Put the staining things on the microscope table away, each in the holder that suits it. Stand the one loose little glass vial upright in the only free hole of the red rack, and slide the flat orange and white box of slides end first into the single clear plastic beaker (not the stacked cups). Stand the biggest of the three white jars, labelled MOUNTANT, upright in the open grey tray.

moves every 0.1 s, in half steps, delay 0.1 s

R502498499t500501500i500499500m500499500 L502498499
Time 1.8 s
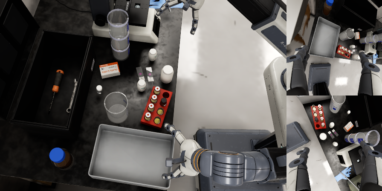C566 R537703420466593487413475543126t500425646i512574647m488574647e577656417 L523700294459585534498462593126t500575645i512426647m488426647e570659276

R496504498498502501500t500509500i500491500m500491500
R487512492497504502500t500512500i500488500m500488500
R471526487492508503500t500511499i500489499m500489499
R456542480489514505500t500508499i500490499m500490499
R442556475486518508500t500506500i500489500m500489500
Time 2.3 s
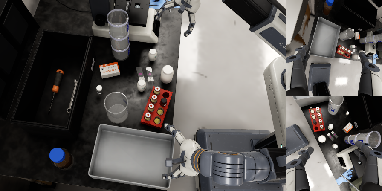C566 R533707418464592485416475548105t500438646i512560647m488560647e575659416 L523700294459585534498462593126t500575645i512426647m488426647e570659276

R433562472483520510500t500506500i500488500m500488500
R429566470481520511500t500506500i500488500m500488500
R428568469483522510500t500507500i500488500m500488500
R428568469483522510500t500508500i500488500m500488500
R428568469482522513500t500509500i500488500m500488500 L503498500
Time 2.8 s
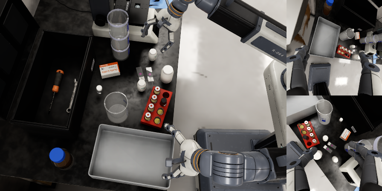C566 R514724410454586479428478566078t500448646i512543647m488543647e565675414 L523700294459585534498462593126t500575645i512426647m488426647e570659276

R429570470482522513500t500509500i500495500m500495500
R428570469483522510500t500509500i500495500m500495500
R428568469483522510500t500509500
R428568469481522511500t500501500i500498500m500498500
R428568469481522511500t500506499i500493499m500493499
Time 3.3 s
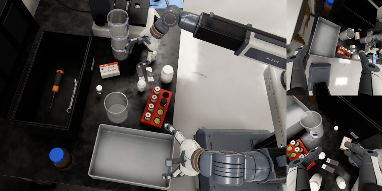C566 R494743402442578476445484582055t500461646i512533647m488533647e554694409 L523700294459585534498462593126t500575645i512426647m488426647e570659276

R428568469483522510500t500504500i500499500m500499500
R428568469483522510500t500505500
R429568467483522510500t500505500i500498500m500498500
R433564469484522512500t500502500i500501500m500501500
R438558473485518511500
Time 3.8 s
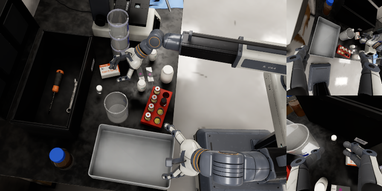C566 R475762394431569477463494593046t500467645i512530646m488530646e542714402 L523700294459585534498462593126t500575645i512426647m488426647e570659276

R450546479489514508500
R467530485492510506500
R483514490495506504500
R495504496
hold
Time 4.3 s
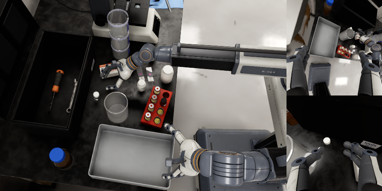C566 R465771390425563479472500596047t500467645i512532646m488532646e534727397 L523700294459585534498462593126t500575645i512426647m488426647e570659276

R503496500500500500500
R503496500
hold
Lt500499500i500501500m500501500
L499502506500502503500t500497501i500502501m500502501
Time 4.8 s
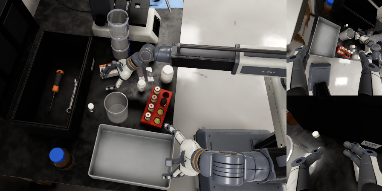C566 R465771390425563479473500596047t500467645i512532646m488532646e534727397 L523700294459585534498462593126t500575645i512426647m488426647e570659276

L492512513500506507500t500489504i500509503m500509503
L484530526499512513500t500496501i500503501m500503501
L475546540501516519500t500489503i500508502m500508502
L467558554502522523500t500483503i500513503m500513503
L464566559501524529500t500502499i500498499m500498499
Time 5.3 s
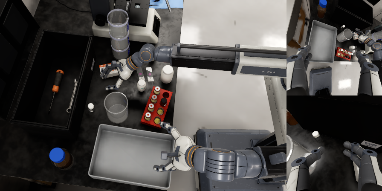C566 R465771390425563479473500596047t500467645i512532646m488532646e534727397 L518708301454580538511462592113t500564649i512434649m488434649e570666279

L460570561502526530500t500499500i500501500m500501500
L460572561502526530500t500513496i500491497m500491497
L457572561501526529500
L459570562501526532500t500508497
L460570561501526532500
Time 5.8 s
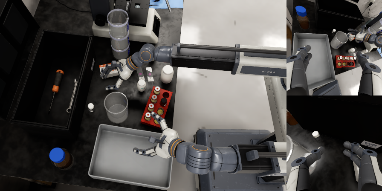C566 R465771390425563479473500596047t500467645i512532646m488532646e534727397 L507726317445566551541468585122t500570647i512431648m488431648e566687285

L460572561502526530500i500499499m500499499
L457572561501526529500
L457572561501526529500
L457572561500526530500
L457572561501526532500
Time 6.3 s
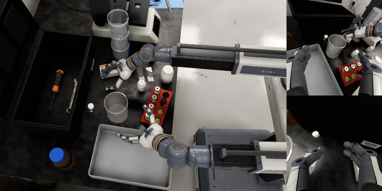C566 R465771390425563479473500596047t500467645i512532646m488532646e534727397 L495745334444550566567481572125t500572646i512430647m488430647e556710292

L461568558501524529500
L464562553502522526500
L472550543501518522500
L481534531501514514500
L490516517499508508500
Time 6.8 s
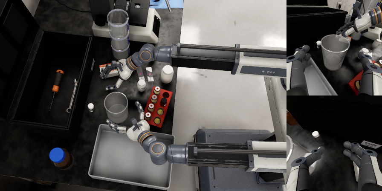C566 R465771390425563479473500596047t500467645i512532646m488532646e534727397 L486761348448537577582498557125t500572646i512430647m488430647e543732298

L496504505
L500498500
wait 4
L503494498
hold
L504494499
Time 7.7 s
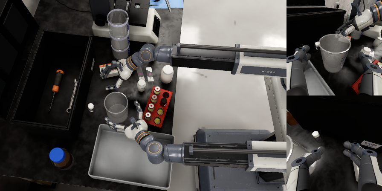C566 R465771390425563479473500596047t500467645i512532646m488532646e534727397 L485763349449536578584500555125t500572646i512430647m488430647e540735299

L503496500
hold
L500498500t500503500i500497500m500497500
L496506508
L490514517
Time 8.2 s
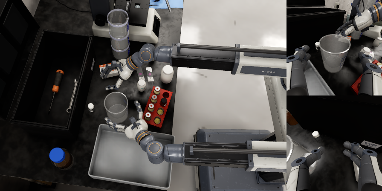C566 R465771390425563479473500596047t500467645i512532646m488532646e534727397 L485763349449536578583500555126t500574645i512428646m488428646e540735299

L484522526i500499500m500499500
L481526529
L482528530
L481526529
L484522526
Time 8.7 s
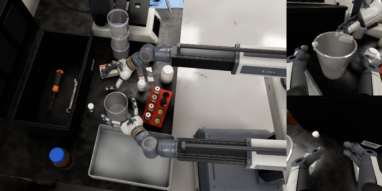C566 R465771390425563479473500596047t500467645i512532646m488532646e534727397 L480769356449536578584500555126t500575645i512426646m488426646e536740304

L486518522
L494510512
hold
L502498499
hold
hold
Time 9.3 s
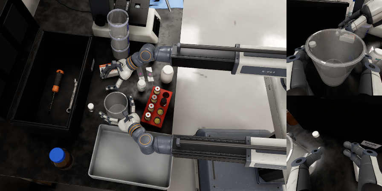C566 R465771390425563479473500596047t500467645i512532646m488532646e534727397 L477773360449536578584500555126t500575645i512426646m488426646e532744308

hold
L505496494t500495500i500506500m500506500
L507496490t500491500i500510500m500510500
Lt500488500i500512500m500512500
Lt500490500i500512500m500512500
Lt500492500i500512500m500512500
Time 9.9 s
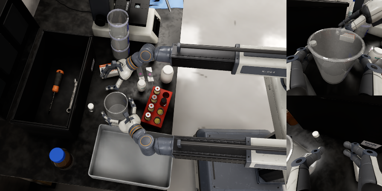C566 R465771390425563479473500596047t500467645i512532646m488532646e534727397 L478773359449536578584500555109t500564646i512438647m488438647e533744307

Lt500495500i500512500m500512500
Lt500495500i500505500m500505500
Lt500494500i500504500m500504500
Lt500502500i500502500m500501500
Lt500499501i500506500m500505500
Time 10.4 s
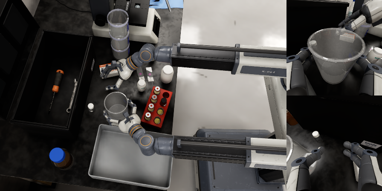C566 R465771390425563479472500596047t500467645i512532646m488532646e534727397 L478773359449536578584500555093t500557646i512447647m488448647e533744307

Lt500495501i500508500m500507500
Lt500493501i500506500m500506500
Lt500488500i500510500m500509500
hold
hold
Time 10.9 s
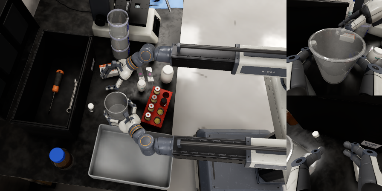C566 R465771390425563479473500596047t500467645i512532646m488532646e534727397 L478773359449536578584500555091t500558645i512449646m488450646e533744307

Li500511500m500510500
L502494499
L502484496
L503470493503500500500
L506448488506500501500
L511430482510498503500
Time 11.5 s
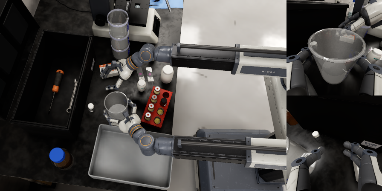C566 R465771390425563479472500596047t500467645i512532646m488532646e534727397 L478771358449536578583500555091t500558645i512449646m488450646e533742306

L519416471515498504500
R500496497 L523414461518498501500
R497498485500504503500 L521426438
R492498469500508503500 L517446421500500500500
R484500445498512504500 L509466414490502500500
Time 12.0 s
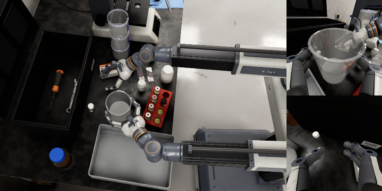C566 R464771389425563479473500596047t500467645i512532646m488532646e534728396 L482752349447526581583495556091t500558645i512449646m488450646e539730297

R476498426497516507500 L505482422484502499500
R472500414499520508500 L501490440486502498500
R473500416500520507500 L501494460490502500500
R482498434499514506500 L500496480
R488498457499510506500
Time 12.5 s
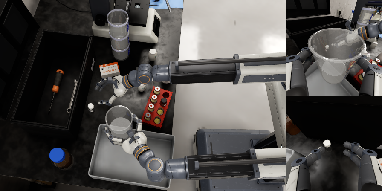C566 R458772371419558490487500599047t500467645i512532646m488532646e531730376 L483747331448535578583500555091t500558645i512449646m488450646e539722284

R495498479
hold
hold
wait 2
R503496500
R504494502 L504498502
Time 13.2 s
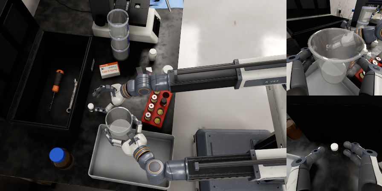C566 R456772365418556493492500600047t500467645i512532646m488532646e530732369 L483747331448535578584500555091t500558645i512449646m488450646e539722283

hold
hold
hold
R496506501
R490514500
R484524499
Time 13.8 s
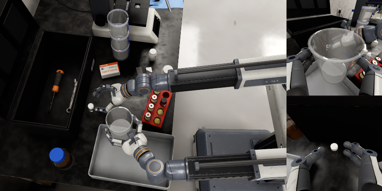C566 R456772365418556493492500600047t500467645i512532646m488532646e530732369 L483747331448535578584500555091t500558645i512449646m488450646e539722284

R483526500
R480528500
R480528500
R483524500
R486518501
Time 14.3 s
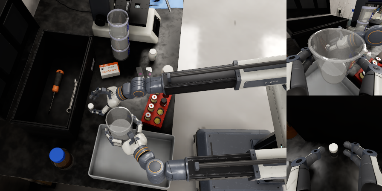C566 R450780365418556493492500600047t500467645i512532646m488532646e525738369 L483747331448535578584500555091t500558645i512449646m488450646e539722284

R493508500
R500502500
hold
hold
hold
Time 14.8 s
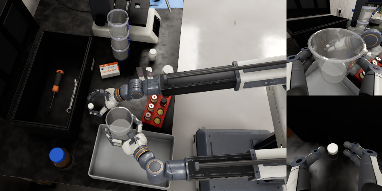C566 R448783365418556493492500600047t500467645i512532646m488532646e523741369 L483747331448535578584500555091t500558645i512449646m488450646e539722284

hold
hold
R502494499
hold
R502496499
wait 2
R500498500t500501500i500499500m500499500
R500500500t500504500i500497500m500497500
Rt500503500
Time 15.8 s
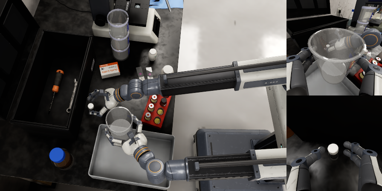C566 R448783365418556493492500600047t500467645i512531646m488531646e523741369 L483747331448535578584500555091t500558645i512449646m488450646e539722284

Rt500510500i500489500m500489500
Rt500512500i500488500m500488500
Rt500512500i500488500m500488500
Rt500502500i500499500m500499500
Rt500503498i500498499m500497499
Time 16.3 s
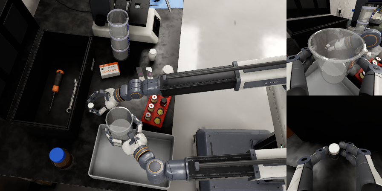C566 R448783365418556493492500600022t500480646i512519647m488520647e522741369 L483747331448535578584500555091t500558645i512449646m488450646e539722284

Rt500507497i500496498m500494498
hold
Rt500507498i500495499m500492498
Rt500507498
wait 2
R507482500
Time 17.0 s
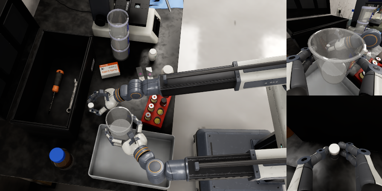C566 R448783365418556493492500600021t500481645i512518646m488520647e522741369 L483747331448535578584500555091t500558645i512449646m488450646e539722284

R514466502500498500500
R536452509499492498500
R561446515499486496500
R585450522499478496500
R600458526499472496500
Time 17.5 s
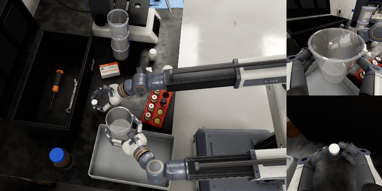C566 R455775367419558489487500599021t500480645i512518646m488520647e529734372 L483747331448535578584500555091t500558645i512449646m488450646e539722284

R607466531499470496500 L500496500499500498500
R608468530499470496500
R609470527499470496500
R610474526499470496500
R612480525500470497500
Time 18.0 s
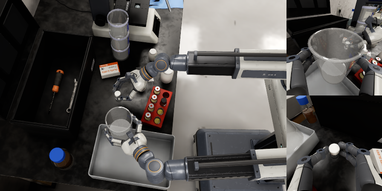C566 R482766373427561469463502593021t500480645i512518646m488520647e551724388 L483747331449536578584500555091t500558645i512449646m488450646e539722284

R612484525502472499500
R612488522500474500500
R613492519500474500500
R615496518503474500500
R613498517503474500500
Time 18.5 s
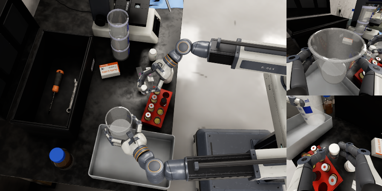C566 R511762378436561453441502581021t500480645i512518646m488520647e573721400 L483747331449536578584500555091t500558645i512449646m488450646e539722284

R602504515502478499500
R584514513500484500500
R555532507500494500500
R530544503502504499500
R513544501502508499500
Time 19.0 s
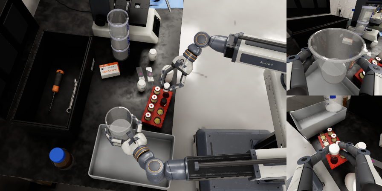C566 R534765381444561444430500571021t500480645i512518646m488520647e590722405 L483747331449536578584500555091t500558645i512449646m488450646e539722284

R506536501500508500500
R503522500
hold
hold
hold
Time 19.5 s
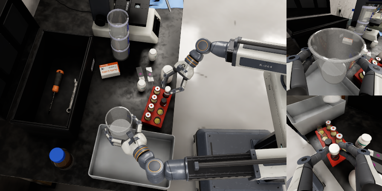C566 R535774382441561447433500574021t500480645i512518646m488520647e593729404 L483747331449536578584500555091t500558645i512449646m488450646e539722284

R499504498502502499500
R498512497
R499518498500504500500
R502518499498506501500
R503518500500506500500
